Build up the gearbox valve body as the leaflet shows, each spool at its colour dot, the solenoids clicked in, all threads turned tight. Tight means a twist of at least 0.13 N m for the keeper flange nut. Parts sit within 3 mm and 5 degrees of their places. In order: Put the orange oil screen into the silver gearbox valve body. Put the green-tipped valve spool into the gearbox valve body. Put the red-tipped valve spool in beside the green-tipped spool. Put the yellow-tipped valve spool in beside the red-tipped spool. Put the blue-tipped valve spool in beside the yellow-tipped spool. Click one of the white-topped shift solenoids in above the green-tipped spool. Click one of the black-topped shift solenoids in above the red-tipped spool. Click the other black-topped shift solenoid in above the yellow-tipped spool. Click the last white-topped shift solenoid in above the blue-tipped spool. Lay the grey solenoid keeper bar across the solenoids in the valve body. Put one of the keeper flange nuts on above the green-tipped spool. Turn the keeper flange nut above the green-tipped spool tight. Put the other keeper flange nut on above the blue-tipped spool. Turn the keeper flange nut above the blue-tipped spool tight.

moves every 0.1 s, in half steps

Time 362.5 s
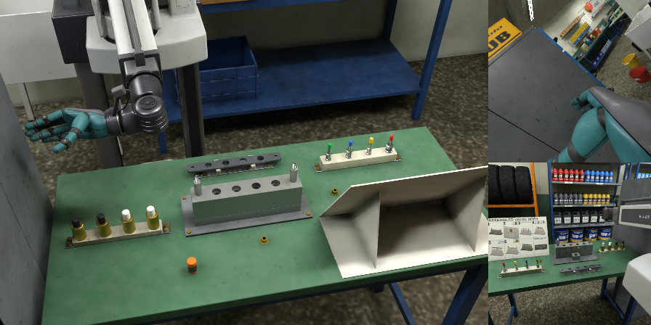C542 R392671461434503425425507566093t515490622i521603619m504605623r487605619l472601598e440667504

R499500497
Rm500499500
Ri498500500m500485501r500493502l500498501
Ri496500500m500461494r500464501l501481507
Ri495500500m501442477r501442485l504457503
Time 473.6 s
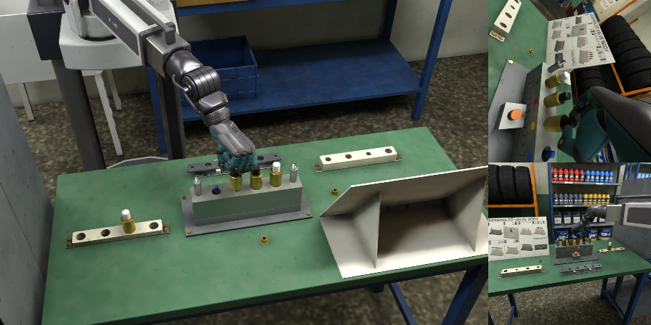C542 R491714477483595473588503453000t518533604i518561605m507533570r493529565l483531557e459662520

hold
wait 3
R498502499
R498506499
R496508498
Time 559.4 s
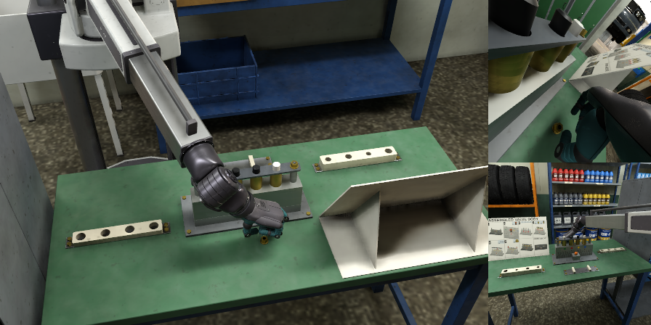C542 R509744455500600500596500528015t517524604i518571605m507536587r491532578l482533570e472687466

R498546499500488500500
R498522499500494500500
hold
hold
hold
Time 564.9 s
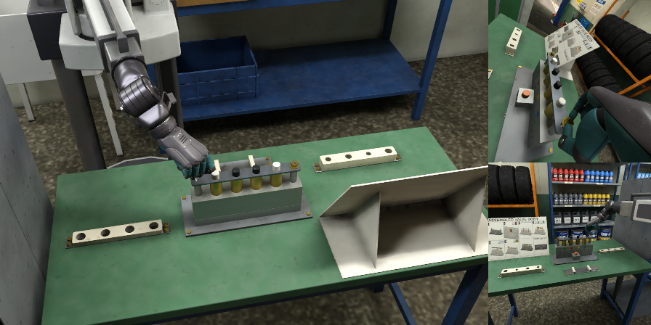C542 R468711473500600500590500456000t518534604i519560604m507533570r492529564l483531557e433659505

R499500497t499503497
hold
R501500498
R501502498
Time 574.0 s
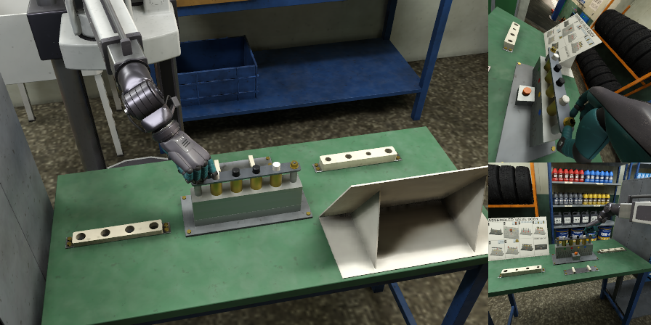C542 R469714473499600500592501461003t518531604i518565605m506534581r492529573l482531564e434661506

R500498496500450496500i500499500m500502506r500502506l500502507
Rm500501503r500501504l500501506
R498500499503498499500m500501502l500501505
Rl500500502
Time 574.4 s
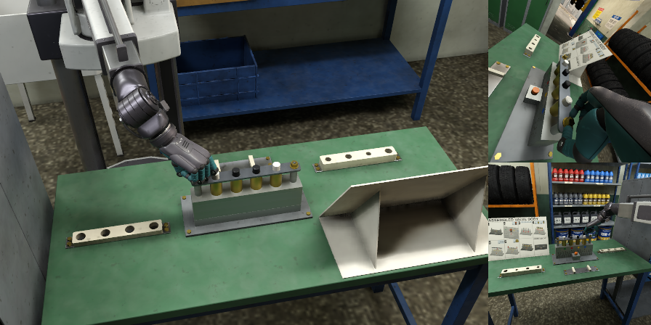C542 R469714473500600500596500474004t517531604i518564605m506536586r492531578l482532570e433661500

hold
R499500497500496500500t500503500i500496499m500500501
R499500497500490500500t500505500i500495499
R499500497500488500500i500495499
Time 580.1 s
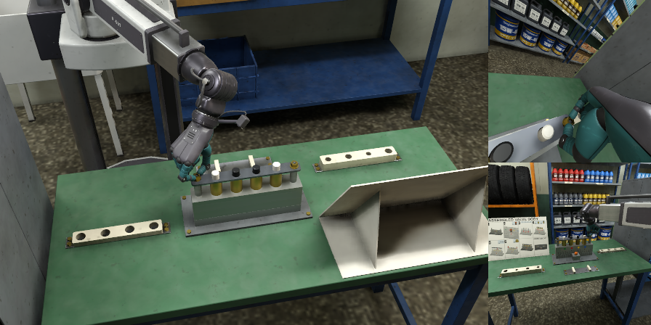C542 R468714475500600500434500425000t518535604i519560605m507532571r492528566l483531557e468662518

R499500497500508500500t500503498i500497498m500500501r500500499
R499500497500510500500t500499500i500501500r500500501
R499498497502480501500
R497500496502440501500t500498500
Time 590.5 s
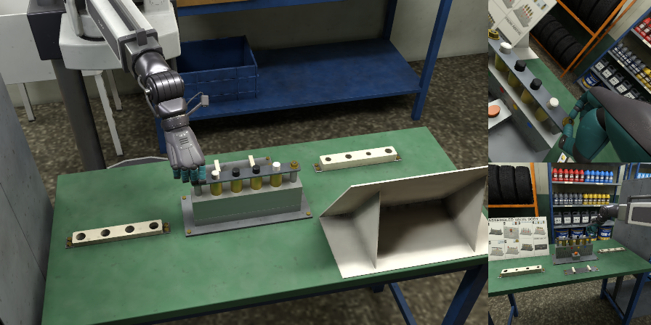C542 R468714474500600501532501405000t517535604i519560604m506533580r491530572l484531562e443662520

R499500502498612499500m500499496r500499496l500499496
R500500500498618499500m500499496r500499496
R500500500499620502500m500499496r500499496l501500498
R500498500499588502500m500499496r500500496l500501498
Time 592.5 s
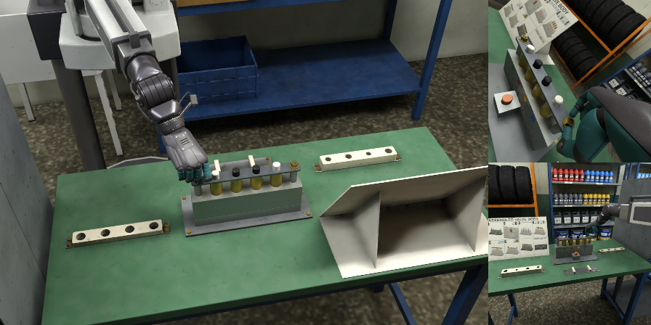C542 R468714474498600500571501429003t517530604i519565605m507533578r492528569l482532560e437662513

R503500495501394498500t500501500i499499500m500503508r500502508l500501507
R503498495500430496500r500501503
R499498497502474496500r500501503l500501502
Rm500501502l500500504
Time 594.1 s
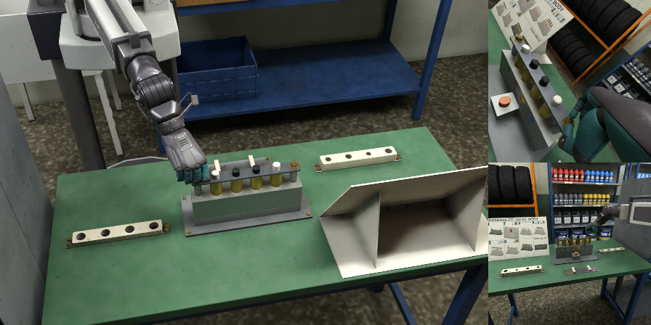C542 R468715474500600501551501414000t518535604i519560604m507534581r492529573l483531564e440662517

R499498502498606499500t501509495m500499496r500499496l501500496
R499500502498612499500m500499496r500499496l501500496
R499500502498616499500m500499496r500499496
R500500500500620500500m500499496r500499496l500500497
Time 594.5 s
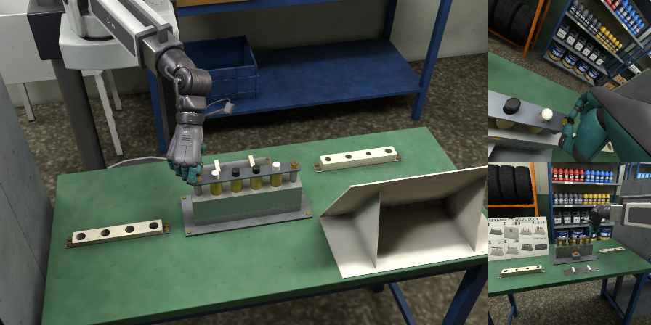C542 R468715474501600501471501404000t518535604i519560604m507532576r492528568l484531559e457662522

R500498500499594502500m500499496r500500496
R499498497498546504500
Rm500500497
hold
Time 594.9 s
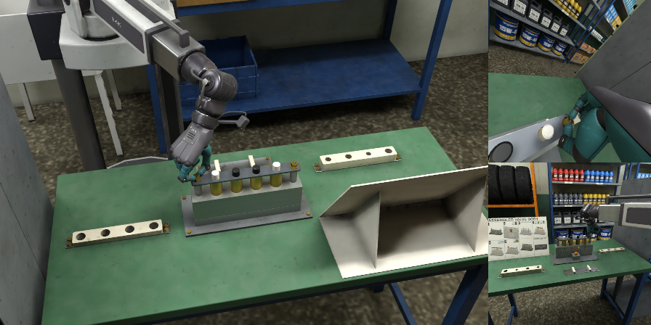C542 R468714475500600499434500425000t518535604i519560604m507532572r492528565l483531557e468662518

Rm500501498r499501498
R499500497502504501500t500505497i501495497m500501500r500500499
R499500497500512500500t499500500i500500499m500500501r500500501
R499500497500494500500t500499500i500501500
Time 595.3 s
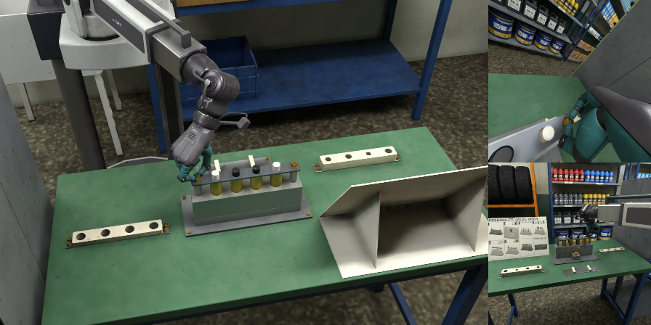C542 R468714475500600499431499427000t517535604i519561604m507532571r492528566l483531557e469662517

R497500496500454500500m500499501
R497500496502420501500t501498500i500501500r500500499
R497500496500396500500r500500499
R497498496500388500500t500497501i500502501
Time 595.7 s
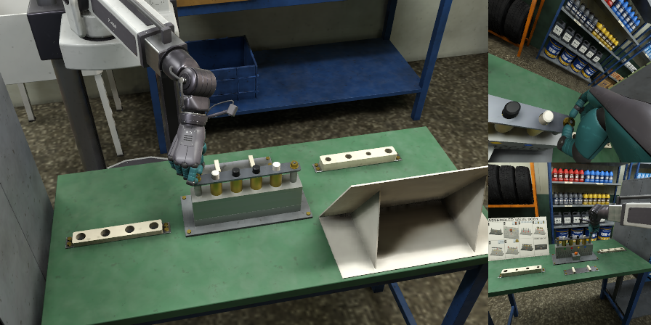C542 R468715474500600501488501401000t518532604i519563605m507532572r492528566l483531557e456662522

R497498496498392499500t500497500i500502500
R497500496498396499500
R497500494498398499500t500500499m500501505r500500503l500500503
R497500494498398499500m500502509l499500505
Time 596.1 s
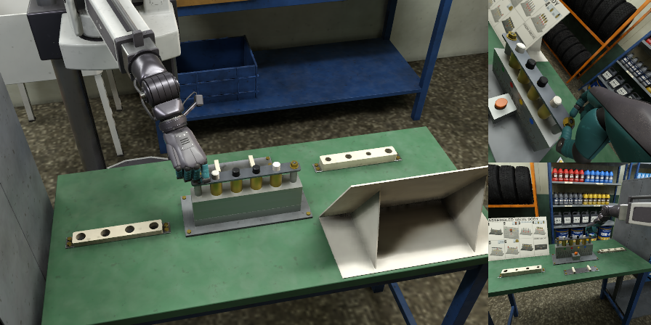C542 R468715474498600500561501421003t518530604i519565605m507532574r492528567l483531558e440662517

R500500496501392498500t499501500m499503510r499502507l499501510
R503500495503390499500m499503509r499502506l499500506
R501500494501426498500i499499500m499503506r499501505
R499498497502470496500m500501503r500501503l500501502
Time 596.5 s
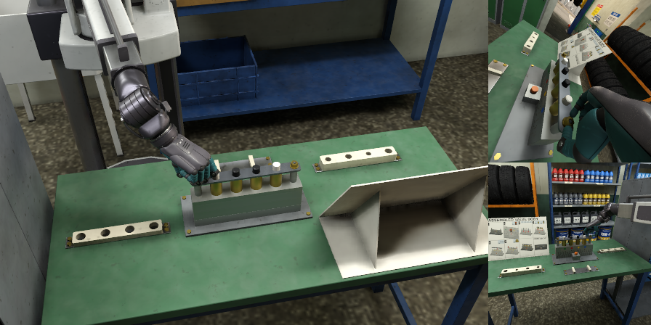C542 R469714473499600499596500473004t517531604i518565605m506535585r491530574l482531565e433662501

Rm500501502r500501503l500501502
Rm500501502r500502503l500501505
Rt500501500i500499500
R499500497500494500500t500505499i501495499
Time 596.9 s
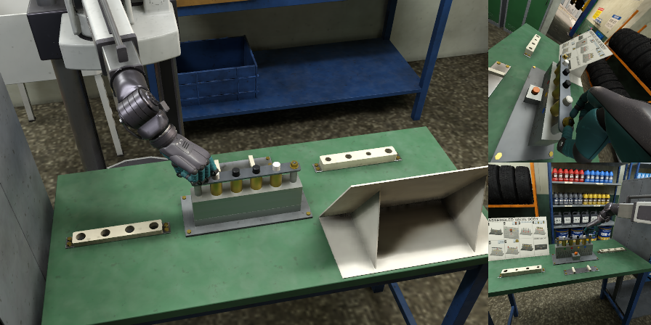C542 R469714473500600500597500474003t517531604i518564605m506536586r492532578l482532570e433662500

R499500497500486500500
R499500497500488500500t500504500i501495499
R499500497500500500500t500500499i500499499
R498500499500532500500t501503497i501495497m500499497r500499497l501500498
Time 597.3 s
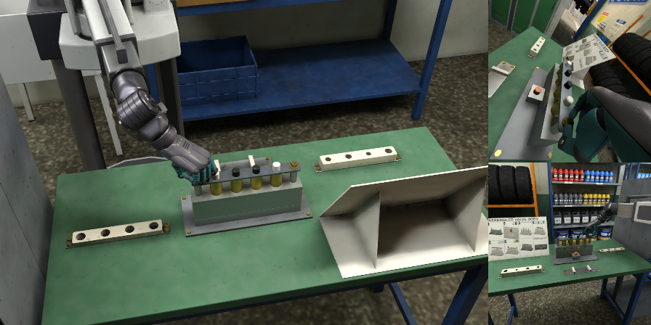C542 R469714473500600500597500476000t518533604i519561604m506536587r491532578l482532570e433662499

R496500500501564498500t501507495i501492495m500498496r500499496l502499496
R496500500501588498500t501509495i501492495m500498496r500499496
R496498500500602500500t501510496i502490495m500498496r500499496l502499496
R496498503498604499500m500498496r500499496l501499496
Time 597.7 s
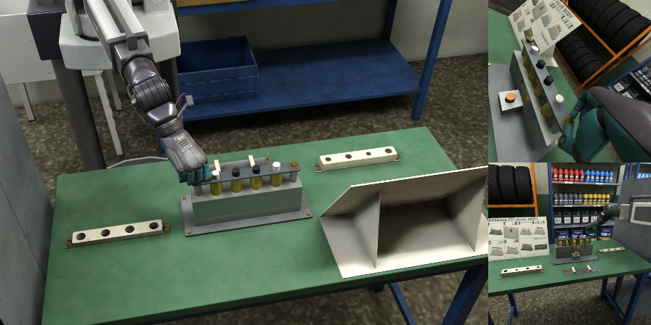C542 R468715473499600501561501421000t518535604i519560604m506534581r492530574l483531565e437662513

R499498502498604499500m500499496r500499496l501499496
R499500502498606499500m501499496r500499496l501500496
R501500503498612499500t501509495m501499496r500499496l501500497
R502500501498616499500m500499496r500499496l501500497
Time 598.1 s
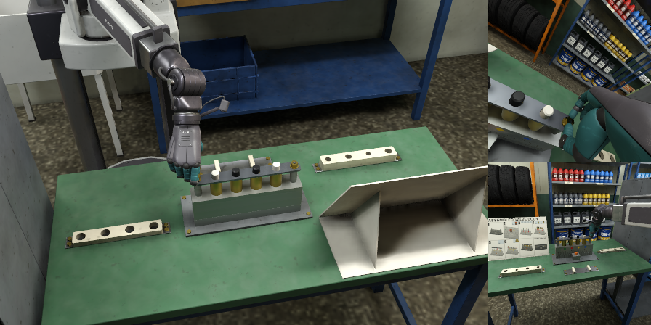C542 R468715474501600501484501401000t517535604i519560604m507533576r492529569l484530560e451662522

R500500500500620500500m500499496r500499496l500500498
R500500500499596502500m500499496r500500496
R499500497498550504500
R499500497m500500497r500500497l500501499
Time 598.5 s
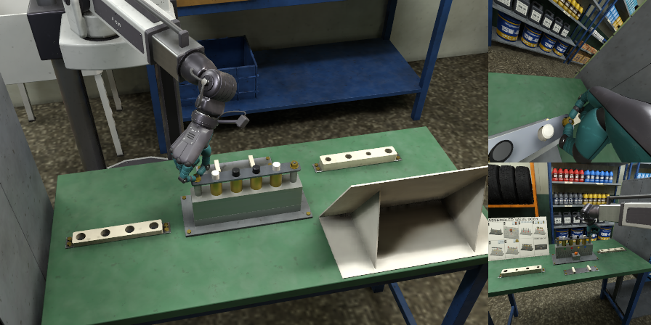C542 R468714475500600499434500425000t518535604i519560604m507531572r492529566l483530558e467662518

hold
R499500497502502501500
hold
R499500497500500500500
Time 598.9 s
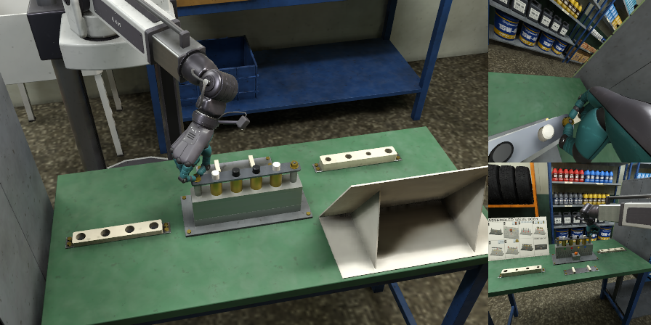C542 R468714475500600500434500425000t517535604i519560604m507532571r492529565l483531557e468662517

R497500496500502500500t501505497i501494497
R497500496500510500500t500501500i500499500r500500499
R497500496500498500500t500499500i500501500r500500501
R497500496500460500500r500500501
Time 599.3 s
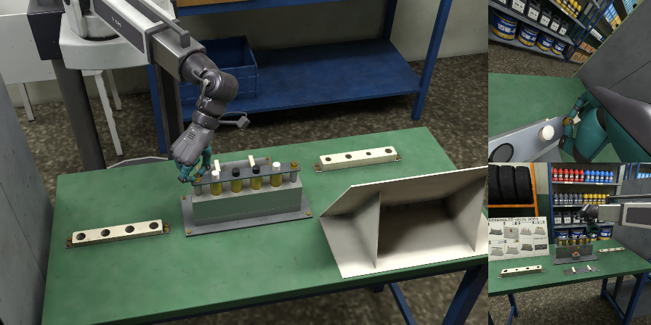C542 R468714474500600500436500423000t517534604i519561605m507532571r492529565l483531557e468662517

R497500496500422500500t500499500i500501500r499500500
R497500496500398500500t500498500i500501500r500500499
R497500496499390502500t500496501i500503500
R497500496497392501500t500497500
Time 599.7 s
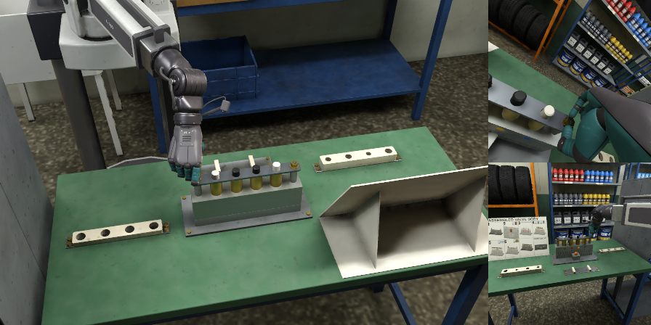C542 R468715474499600501506501400002t518531605i519564605m507532571r492529565l483531557e452662522

R497498496498396499500t500498499
R497498494500398500500t500501499i499500500m500501508r499501504l500500506
R497500492501398498500m500502510r499501506l500500505
R500502496501392498500m499503512l500501509
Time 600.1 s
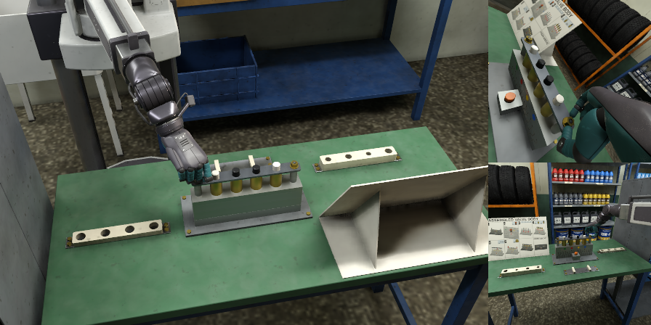C542 R468715473498600500575501434002t518531604i518564605m507533579r492529570l483531561e437662514

R502500496501388498500m499503509r500501503l500500505
R502500496501422498500m500501503r500501503l500500503
R500498496502468496500m500501503r500501503l500501502
Rm500501502r500501503l500501502
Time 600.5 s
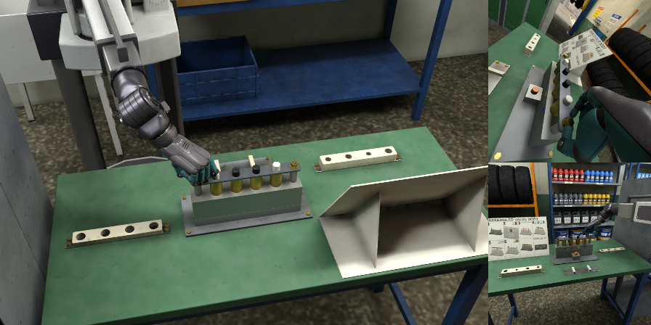C542 R469714473500600500596500473003t518531604i518564605m506535585r492531575l482531566e433662501

R498500499r500501503l500501502
Rl500501502
Rm500501501r500500502l500501504
R498500499500496500500t500503500i500497499
R500500500500490500500t500505500i501495499
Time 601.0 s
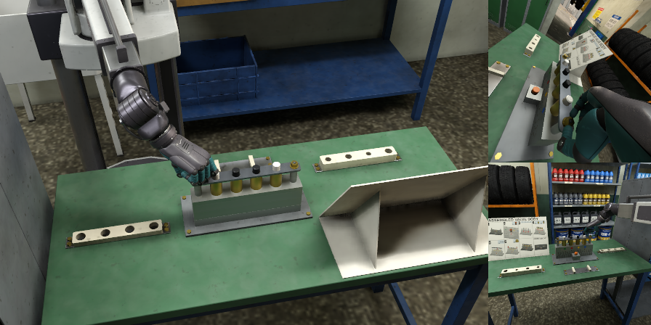C542 R469714473500600500597500474003t518532604i518564605m506536587r492531578l482532569e433662500

R501500498500488500500
R499500497500492500500t500499500i501495499
R498500499500510500500t500501498i500498499m500500499r500500499
R496500498500544500500t501505497i501495497m500498496r500499496l501499498
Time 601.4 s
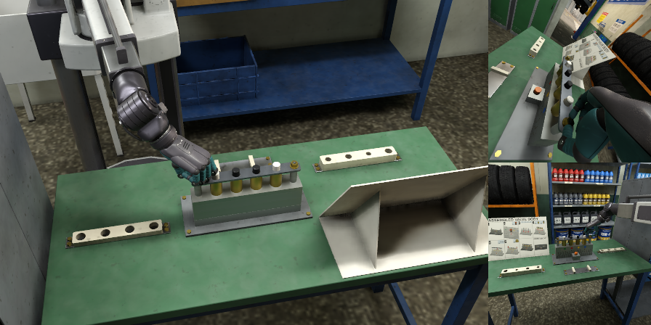C542 R469714473500600500597500476000t518533604i519560605m506536587r492531578l482533570e433662500

R496500500501574498500t501507496i501494496l501499496
R496500500501594498500m500498496r500499496l502499496
R496498500500604500500t501507496i501493496m500498496r500499496l502499496
R497498501498606499500t500508496i501492496m500498496r500499496l501499496
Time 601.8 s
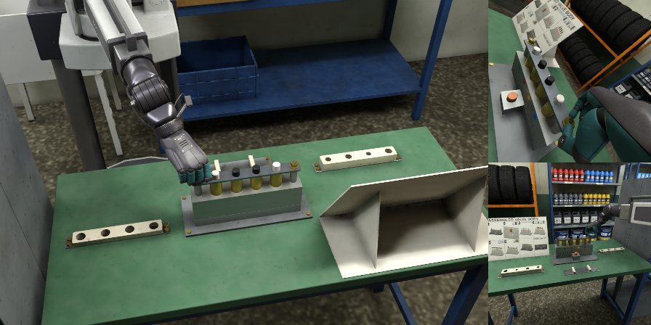C542 R468715473499600502563502422000t518535604i519560604m506534582r492530574l483531565e438662514

R499498502496604498500m500499496r500499496l501499496
R499498502498608499500t500510495i501490495m500499496r500499496l501499496
R499500502500614500500m500499496r500499496l501500497
R499500502500618500500t501509495i502490494m500499496r500499496
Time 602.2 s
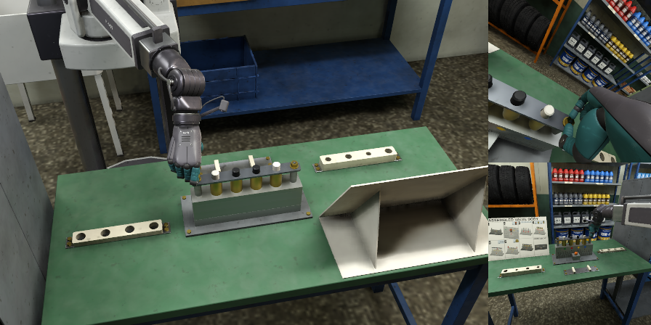C542 R468715474501600501486501401000t518535604i519560604m507532577r492529570l484530560e454662522

R498500499499616502500m500499496r500499496l500500498
R498498499499580502500
R498498499499532502500m500500497r500500496l500501499
hold
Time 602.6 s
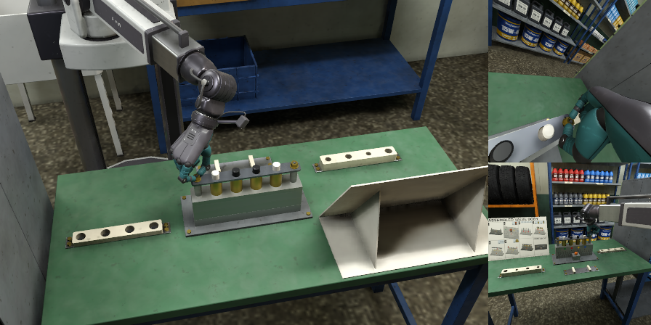C542 R468715475501600500434500425000t518535604i519560604m507532573r492528566l484530558e467662518

hold
R499500497499508502500t500506497i501494497r500500499
R499500497500510500500t500501500i500499500m500500501r500500501l500499500
R497500496500476500500t500499500i500501500
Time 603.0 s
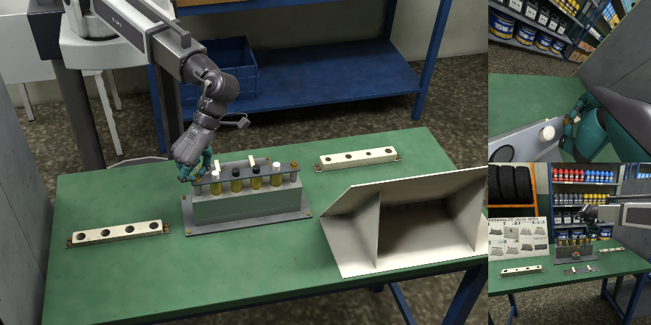C542 R468715474500600499431500427000t518535604i518561605m507532572r492528566l483531557e469662517

R497500496502436501500
R496500498502406501500t500499500i500501500
R497500496500390500500t500498500i500501500
R497498496498390499500t500497500i500502500
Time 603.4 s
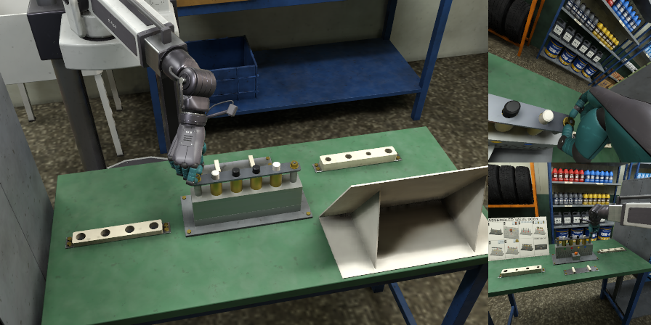C542 R468715474499600501488501401000t518533605i518563605m507532572r492528566l483530557e454662522

R497498496498394499500t500497499
R497500494498396499500
R497500494498396499500t499500500m500501507r499501504l500501505
R498500495499396497500m500502509r499501506l500500505
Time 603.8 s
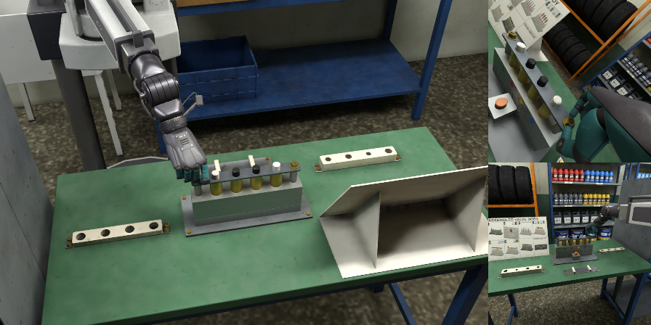C542 R468715474498600500562501421003t518530604i518564605m507532574r492528567l483530558e438662515

R501500494501390498500m500503509l499501509
R503500495501404498500m500503506r500501503
R502500496502448496500m500501503r500501503l500501505
Rm500501503r500501503l500502505
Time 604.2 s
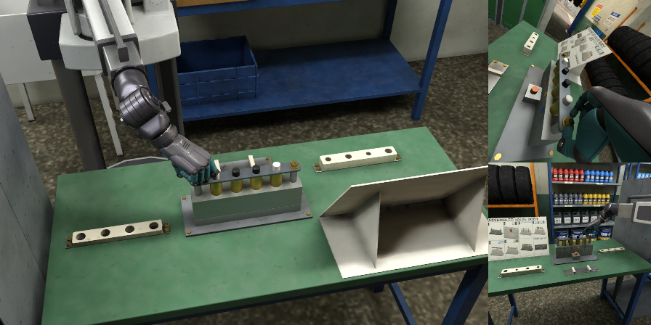C542 R469715473500600500596500473004t517531604i518564605m507535583r492530574l482531566e433662501

Rm500501503r500501503l500501503
R498498499500500500500r500501502
Rr500501501l500501502
hold
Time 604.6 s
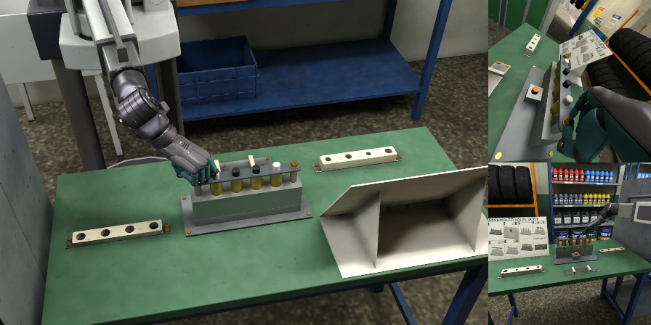C542 R469714473500600500596500473004t517531604i518564605m507536586r492531577l482532569e433662500

R499500497500496500500t500503500i500497500r500500501
R499500497500488500500t500505499i500495499
R500500500501488498500
Rt500502500i501495499
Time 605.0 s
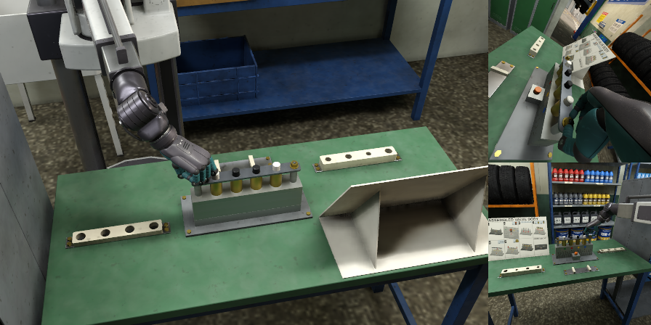C542 R469714473500600500598500479000t517534604i518561604m507536586r492531578l482533570e433662499

R498500499500514500500t501501499i501497499r500500499
R496500498500548500500t501505497i501494497m500499496r500499496l501499497
R496500500500578500500t502509495i502492495m500498496
R495500502500596500500m500498496r500499496l502499496
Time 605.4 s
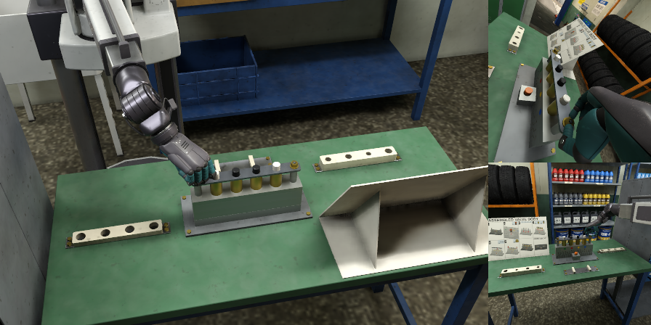C542 R469715473500600500586500450000t517534604i519560604m507535583r492531576l482532568e434662507

R496498503499604497500t501510495i501490494m500498496r500499496l502500496
R497498501499604497500i501490494m500499496r500499496l502500496
R499498502498604499500m500499496r500499496l501499496
R499500502498608499500m500499496r500499496l500499496
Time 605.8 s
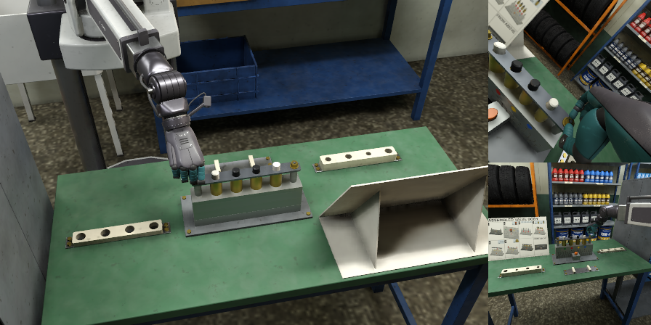C542 R468715474500600501526501403000t517535604i519560604m507533579r492529572l484531563e444662520

R499500502498614499500m500499496r500499496l500499496
R500500500499618502500m500499496r500499496
R500500500499614502500m500499496r500499496l500500498
R500498500499574502500
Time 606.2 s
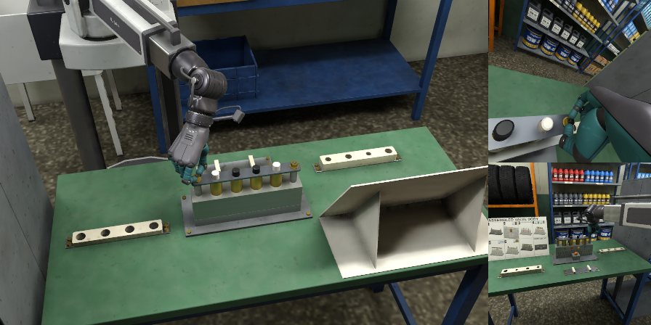C542 R468715474501600500444501417000t517535604i519560604m507532574r492528568l483530558e464662519

Rm500500497r500500497l500501499
R497500496501506503500
hold
R499500497500500500500m500501499r500501497
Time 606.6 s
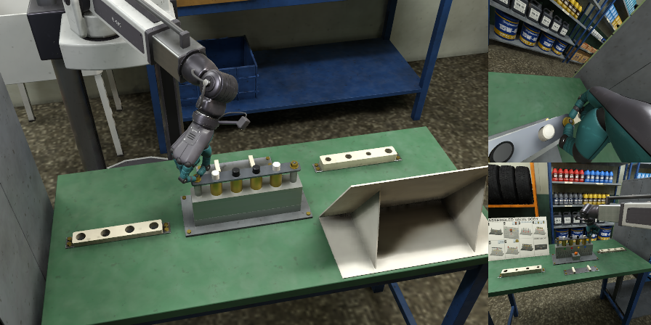C542 R468715475500600500434500425000t517535604i519560604m507532571r492528565l483531557e468662517

R499500497500500500500t501507496i501492496r500500498
R498500499500506500500t500503499i500497499r500500499
R498500499500510500500t500499500i500501500m500499501r500500501
R497500496500480500500r500500501
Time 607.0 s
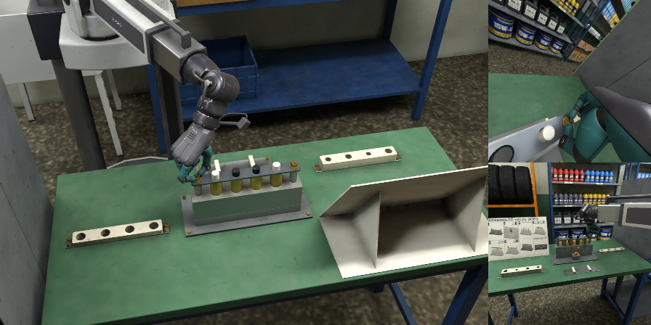C542 R468715474500600500432500426000t517534604i519561605m507532571r492528565l483531557e469662517

R497500496500440500500t500499500
R496500498500408500500t500499500i500501500
R497500496500390500500t500497501i500502500
R497498496500388500500t500496500i500502500
